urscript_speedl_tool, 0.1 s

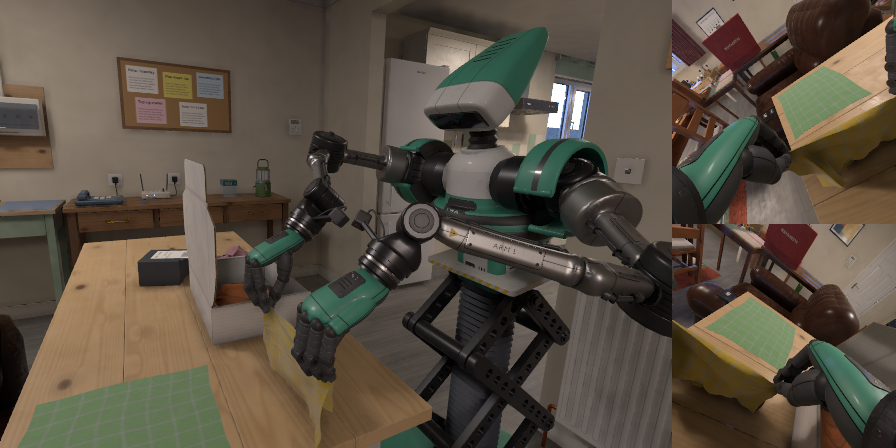R -115 282 621, -5 99 -11, -88 -9 -46, 0, tips 14 42 124, 22 50 126, 5 50 125, -13 47 122, -28 49 110. L -12 282 446, -11 99 8, 88 6 47, 0, tips 16 -47 121, 16 -60 126, 3 -55 124, -12 -51 121, -28 -53 109. Base. Camera 1205, 1 21 98, 100 -3 0

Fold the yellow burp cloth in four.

speedl(in_tool([0.000, 0.013, -0.060, -0.09, 0.05, 0.00]), a=5) # right
rq_move(255) # right
set_thumb([0.000, 0.000, 0.000]) # right
set_index([0.000, 0.000, 0.000]) # right
set_middle([0.000, 0.000, 0.000]) # right
set_ring([0.000, 0.000, 0.000]) # right
set_little([0.000, 0.000, 0.000]) # right
speedl(in_tool([0.008, -0.025, -0.052, 0.15, 0.00, 0.02]), a=5) # left
rq_move(255) # left
set_thumb([0.000, 0.000, 0.000]) # left
set_index([0.000, 0.000, 0.000]) # left
set_middle([0.000, 0.000, 0.000]) # left
set_ring([0.000, 0.000, 0.000]) # left
set_little([0.000, 0.000, 0.000]) # left
set_base([0.000, 0.000, 0.00])
